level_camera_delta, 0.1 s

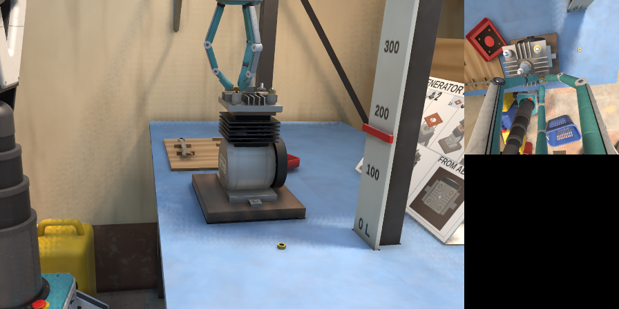R 16 103 825, 4 100 5, -43 6 -90, 19, tips 0 -16 199, 13 8 199, -14 8 199. Camera 1121, 1 29 96, 100 -5 0

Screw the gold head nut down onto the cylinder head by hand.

R500500500498422496499t500501500i500500500m500500500
